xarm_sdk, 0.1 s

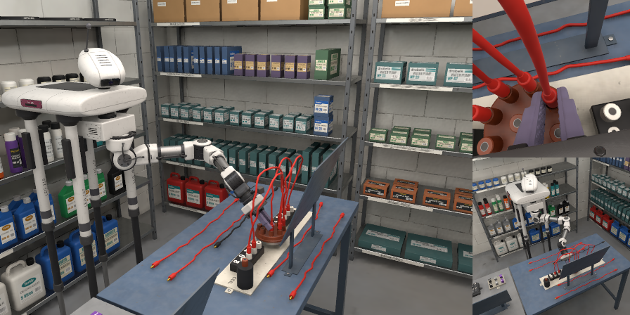R 943 33 105, 70 0 -71, -1 -100 0, 15. Base. Camera 1472 -1234 835, -45 84 -31, 88 47 -1
arm.set_servo_cartesian([943.2, 33.2, 104.6, -179.7, -44.5, -0.5])
arm.set_gripper_position(119)
base.move(0.0, 0.0, 0.0)

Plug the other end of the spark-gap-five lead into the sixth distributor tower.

arm.set_servo_cartesian([942.4, 32.8, 103.6, -179.8, -44.4, -0.5])
arm.set_gripper_position(212)
